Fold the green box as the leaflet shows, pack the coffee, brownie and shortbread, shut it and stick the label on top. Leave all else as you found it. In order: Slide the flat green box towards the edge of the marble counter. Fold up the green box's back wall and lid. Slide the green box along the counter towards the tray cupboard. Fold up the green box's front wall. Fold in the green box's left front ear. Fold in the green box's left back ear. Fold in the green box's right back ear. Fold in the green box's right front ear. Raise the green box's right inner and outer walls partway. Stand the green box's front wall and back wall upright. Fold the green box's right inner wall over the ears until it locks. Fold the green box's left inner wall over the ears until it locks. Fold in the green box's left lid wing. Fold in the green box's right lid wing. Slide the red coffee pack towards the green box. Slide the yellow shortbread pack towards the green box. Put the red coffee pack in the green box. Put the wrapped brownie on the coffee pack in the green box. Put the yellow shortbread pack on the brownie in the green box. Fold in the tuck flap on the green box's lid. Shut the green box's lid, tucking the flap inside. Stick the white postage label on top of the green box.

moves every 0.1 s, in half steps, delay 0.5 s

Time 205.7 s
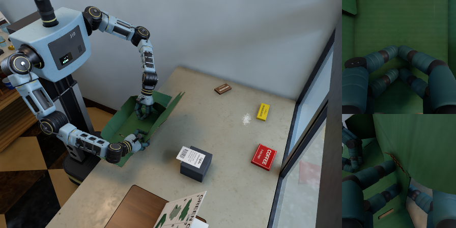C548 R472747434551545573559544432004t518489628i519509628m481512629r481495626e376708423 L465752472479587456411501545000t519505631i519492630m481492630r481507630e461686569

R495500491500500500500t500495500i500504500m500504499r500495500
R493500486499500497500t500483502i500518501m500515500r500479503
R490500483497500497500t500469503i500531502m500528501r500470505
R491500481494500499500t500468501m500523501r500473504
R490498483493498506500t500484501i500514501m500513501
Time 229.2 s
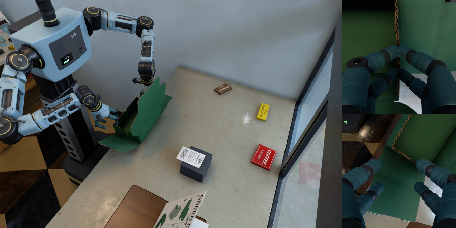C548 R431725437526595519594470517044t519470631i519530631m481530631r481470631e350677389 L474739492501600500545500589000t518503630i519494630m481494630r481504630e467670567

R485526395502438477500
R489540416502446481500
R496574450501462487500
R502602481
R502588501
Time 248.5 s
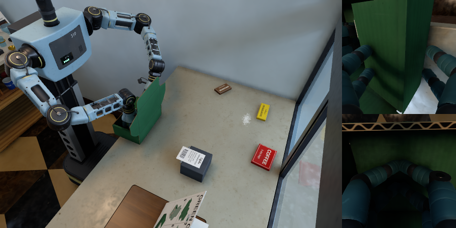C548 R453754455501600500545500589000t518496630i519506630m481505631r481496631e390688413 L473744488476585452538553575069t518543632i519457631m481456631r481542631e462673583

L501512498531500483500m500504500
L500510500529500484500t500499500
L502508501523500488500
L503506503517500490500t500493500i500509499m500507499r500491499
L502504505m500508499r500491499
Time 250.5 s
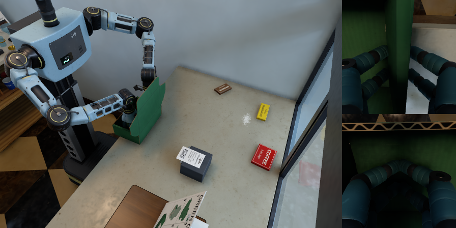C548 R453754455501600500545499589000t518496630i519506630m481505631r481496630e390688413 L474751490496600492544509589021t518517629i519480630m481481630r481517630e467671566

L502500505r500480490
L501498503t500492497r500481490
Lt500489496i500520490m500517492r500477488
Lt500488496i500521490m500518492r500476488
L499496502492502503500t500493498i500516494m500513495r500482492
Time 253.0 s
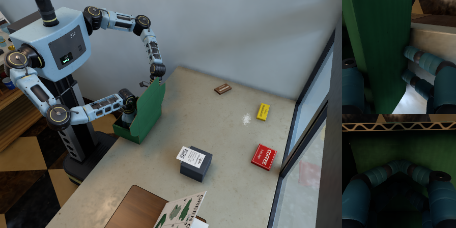C548 R453754455501600500545499589000t518496630i519506630m481505631r481496631e390688413 L475752491478586453538552577011t518513629i519486630m481486629r481511628e462675582

L501510503493502506500
hold
hold
hold
L498506499507502499500t500483491i500531481m500530481r500470482
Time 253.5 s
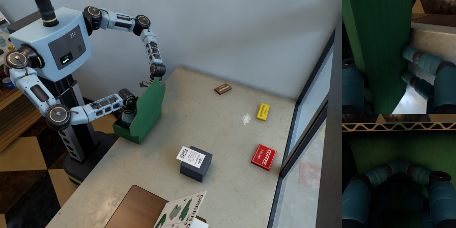C548 R453754455501600500545499589000t518497630i519506630m481505631r481496630e390688413 L475752491478585452538553576007t518511628i519488628m481488628r481510627e461676583

L496502498521502492500t500482491i500532480m500531480r500469481
L497498497532502488500i500533479e521478463
L495494496535502485500m500532479
L495494496533502484500i500533478
L497494497531500485500
L497496497528500486500i500531479m500530480r500469479
L497498497525500487500
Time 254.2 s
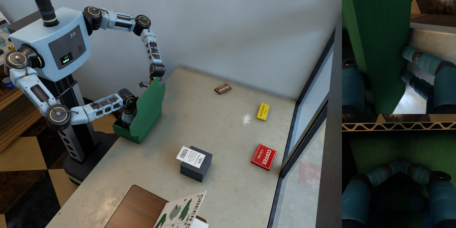C548 R453754455501600500545499589000t518496630i519506630m481505631r481496631e390688413 L475752491480588457539547579005t518509627i519488629m481488628r481509627e462675581

L499498497517502490500t500482490i500530480m500528481
hold
hold
Li500529481m500527482r500467477
hold
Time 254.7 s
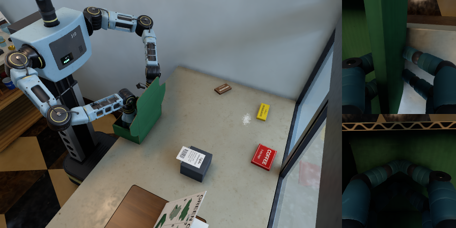C548 R453754455501600500545500589000t518496630i519506630m481505631r481496631e390688413 L474752491490597480543523587004t518510628i519490628m481490628r481510628e466671572

hold
R496518498t500521486i500468477m500467476r500532476 L497496501505500498500t500491495i500516492m500515492r500482490
R496524498t500519489i500471481m500471480r500529480 L497486501511500496500t500501500i500501500m500501500r500501500
Rt500517490i500474484m500473483r500526483 L497454501513500495500t500502500i500498500m500498500r500502500
R497526497t500516492i500476486m500475485r500524485 L497418501511500496500t500504500i500496500m500496500r500504500
Rt500514492i500478487m500477486r500523486 L500394500506500496500e509450504
Rt500514493i500479488m500478487r500522487 L501392498506500496500r500503500e508446506
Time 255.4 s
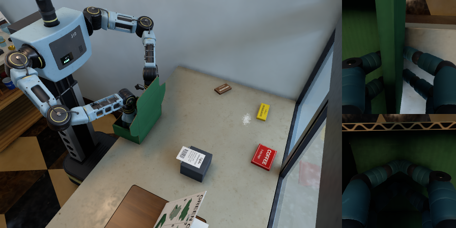C548 R453754455501600500545500589000t518496630i519506630m481505631r481496631e390688413 L474752491494599487544514588003t518510628i519491628m481491627r481510629e467670569

Rt500513493i500480489m500479488r500521488 L501412498511500496500t500502500i500498500m500499500r500503500
Rt500513494r500520489 L503438499510496498500t500508502i500491501m500492502r500509501
Ri500481490m500480489 L514464513501482507500t500521503i500478502m500478503r500521502
Rt500512494 L528478530487464520500t500522502i500477502m500477503r500522502
Rr500519489 L540486544476452529500m500482501
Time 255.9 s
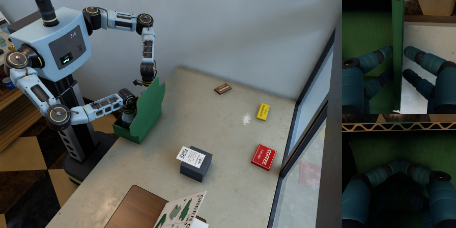C548 R453754455501600500545500589000t518496630i519506630m481505631r481496630e390688413 L474741491497600493544507589012t518514628i519486629m481486628r481514629e468665568

L544488550471446531500t500507500
Ri500482490m500481490r500519490 L544490550470444533500i500496500
L544488548470444533500m500498500
L548488545470444533500r500501500
L549490541470444533500
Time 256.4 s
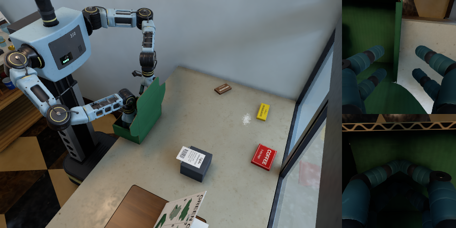C548 R453754455501600500545499589000t518496630i519506630m481505630r481496630e390688413 L475727493496600495536507593048t518533631i519469631m481470631r481531631e469659571

Ri500482491 L551490533478444536500
L552490525483446543500
L554490515488450547500
Rr500519490 L555492509491450551500e506508485
L557490503491452551500
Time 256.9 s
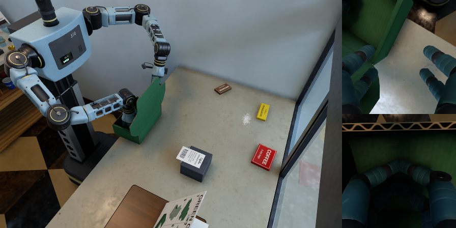C548 R453754456501600500545500589000t518496630i519506630m481505630r481495630e390688413 L484725503480593468493531595063t518540631i519461631m481461631r481539631e463662588

L557490503493452551500
L556490501493452550500
L553492499493450550500
L552492492492452549500
L555492478490458543500
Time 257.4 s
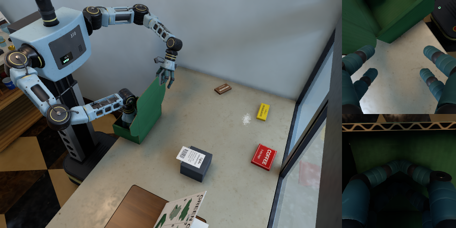C548 R453754456501600500545500589000t518496630i519506630m481505630r481495630e390688413 L495722509470579447448533579063t518540631i519461631m481460631r481539631e460664592

L563494447486470531500
L564492410485484520500
L533496381487494510500
L494498375491500505500
L459500419497498501500
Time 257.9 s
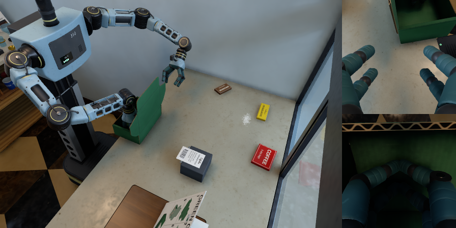C548 R453754456501600500545500589000t518496630i519506630m481505630r481495630e390688413 L506719509465563431415511552063t518540631i519461631m481460631r481539631e463667586

L441500476498492499500
L430502520498488499500
L425502537498488499500
L422506533500484500500
L423510525500480500500
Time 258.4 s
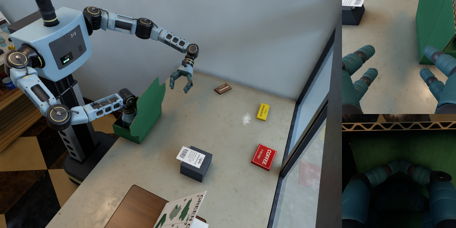C548 R453754455501600500545500589000t518496630i519506630m481505630r481495630e390688413 L515718492465550421409500541063t518540631i519460631m481460631r481540631e467672566

L443510514t500501500
hold
Lt500503500r500502500
Lt500504500
L497500497t501505500r500503500
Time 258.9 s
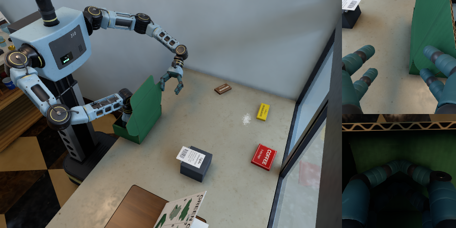C548 R453754456501600500545500589000t518496630i519506630m481505630r481495630e390688413 L502718492471550418406501533063t518539631i519460631m481460631r481539631e462672585

L497500497500500500500
Lt501505500
Lt500506500
hold
Lr500500499
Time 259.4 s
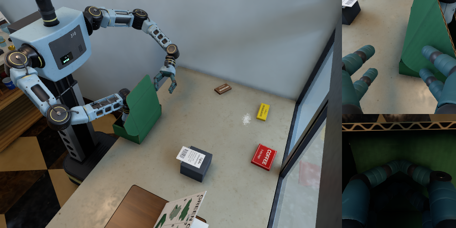C548 R453754456501600500545500589000t518496630i519506630m481505630r481495630e390688413 L495719494477550416404500527061t518537631i519460631m481460631r481539631e457671594

L490502493502496501500t500506500r500499500
L472504490502488501500
L458502481500482500500t500499500i500503500m500503500r500497500
L455498469500482500500t500494500i500510500m500510500r500490500e490484522
L462494457500486500500t500490499i500517498m500517498r500484498
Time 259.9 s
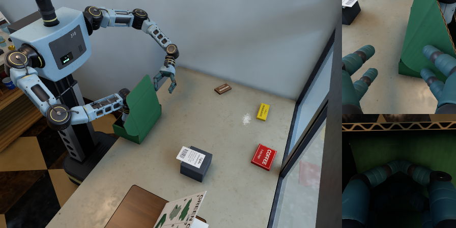C548 R453754456501600500545500589000t518496630i519506630m481505630r481495630e390688413 L495719495477549416404500526062t519539631i519460631m481460631r481541631e457671594

L476490450t500488498i500521497m500521497r500480497
L488490449t500502500i500499500m500499500r500501500
L496492450501498498500t500508502r500506501
L500494454t500507503i500493502m500493502r500506502
L502496460t500503502i500498501m500498501r500501501
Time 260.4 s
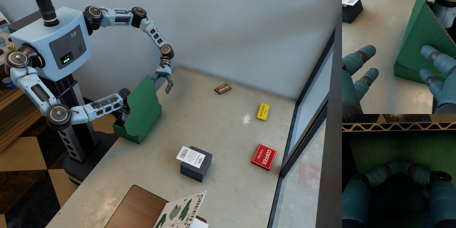C548 R453754456501600500545500589000t518496630i519506630m481505630r481495630e390688413 L490719493484550415402500518055t519534631i519464631m481463631r481537631e455670598

L502498466t500498500i500503500m500503500r500497500
L501500472t500493498i500510498m500510498r500490498
L500500476t500489497i500516496m500516496r500484496
L501502478t500492499i500510498m500510498r500490498
L501502478t500492499i500508498m500510498r500492498
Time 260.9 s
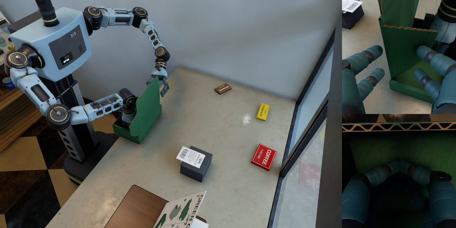C548 R453754456501600500545500589000t518496630i519506630m481505630r481495630e390688413 L486717483488550414401500515045t518531631i519470631m481470631r481530631e458669594

L500502480t500492499i500507499m500511498r500493499
L501502483t500492498i500509498m500512497r500492498
L500502485t500492498i500509498m500512497r500492498
L499502487t500491498i500509497m500513496r500492497
L498502490t500491498i500508498m500512496r500492498
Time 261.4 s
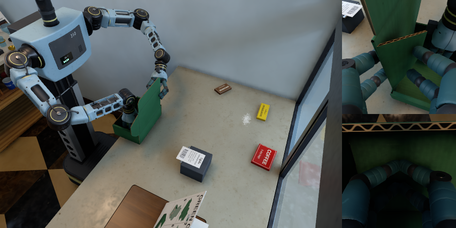C548 R453754456501600500545500589000t518496630i519506630m481505630r481495630e390688413 L486717478488550414401501515026t518524630i519482629m481479630r481518629e460670590

L497502492t500491498i500508498m500513496r500492498
L494502493i500508497m500513495
L492502492i500509496m500514494
Lr500494497
L495502496t500496499i500505498m500507498r500497499
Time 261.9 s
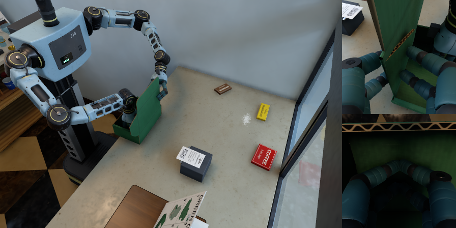C548 R453754456501600500545500589000t518496630i519506630m481505630r481495630e390688413 L487717475488550414401501515007t518516629i519492627m481488628r481508626e461670588

L500502500t501500500i500499500m500501500r500501500
L504502506t500502500i500498500m500498500r500502500
L505502513t500504500i500496500m500496500r500504500
L506502520t500511500i500486501m500489500r500515502
L509500524t500526501i500469502m500474501r500529504
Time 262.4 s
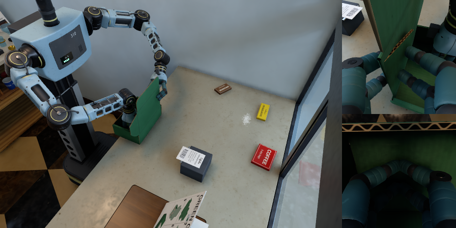C548 R453754456501600500545500589000t518496630i519506630m481505630r481495630e390688413 L486717475488550414401501514006t518514629i519492628m481487629r481505627e461670588

L510500526t500528500i500471502m500473500r500527504
L508500527t500524499i500482501m500484500r500520502
L503504534t501515498i500494500m500495500
L499508541t501507499r500505500
L507510553500502500500t500497501
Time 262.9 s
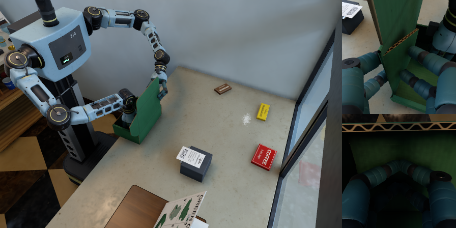C548 R453754456501600500545500589000t518496630i519506630m481505630r481495630e390688413 L486717477488550414401501515019t518521630i519486628m481481630r481511627e460670590

L527512569500506500500t500490502
L535510564t500490501m500501500r500501500e487494520
L526508540t500492501e493496510
Lt500495500e498496504
hold
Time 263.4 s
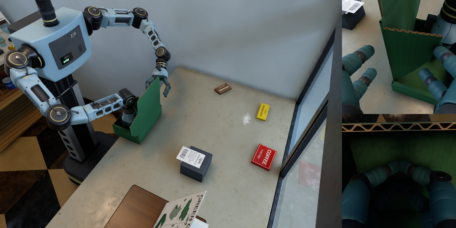C548 R453754456501600500545500589000t518496630i519506630m481505630r481495630e390688413 L487717484488550414401501514077t519553629i519460631m481459631r481538631e457670595

hold
hold
hold
hold
L503502497
